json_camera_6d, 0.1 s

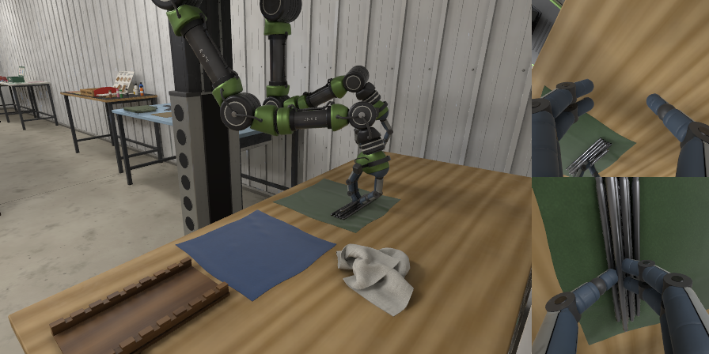R 272 61 962, -16 86 48, -71 -44 55, 3, tips 0 -11 145, 12 9 146, -12 9 146. L 379 -120 1197, 1 94 34, 99 4 -14, 60, tips 0 39 146, 12 -38 147, -12 -38 147. Base. Camera 1279, -1 -94 -34
{"right": {"position": [0.272, 0.061, 0.962], "rotation": [-0.685, 0.251, -0.684, -0.710, -0.440, 0.549], "gripper": 0.003, "thumb": [0.000, -0.011, 0.145], "index": [0.012, 0.009, 0.146], "middle": [-0.012, 0.009, 0.146]}, "left": {"position": [0.379, -0.120, 1.197], "rotation": [0.147, -0.334, 0.931, 0.989, 0.036, -0.143], "gripper": 0.060, "thumb": [0.000, 0.039, 0.146], "index": [0.012, -0.038, 0.147], "middle": [-0.012, -0.038, 0.147]}, "base": [0.000, 0.000, 0.000]}

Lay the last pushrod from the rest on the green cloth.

{"right": {"position": [0.273, 0.066, 0.962], "rotation": [-0.685, 0.252, -0.683, -0.697, -0.498, 0.516], "gripper": 0.000, "thumb": [0.000, 0.000, 0.140], "index": [0.012, -0.001, 0.142], "middle": [-0.012, -0.001, 0.142]}, "left": {"position": [0.379, -0.120, 1.197], "rotation": [0.147, -0.335, 0.931, 0.989, 0.035, -0.143], "gripper": 0.060, "thumb": [0.000, 0.039, 0.146], "index": [0.012, -0.038, 0.147], "middle": [-0.012, -0.038, 0.147]}, "base": [0.000, 0.000, 0.000]}
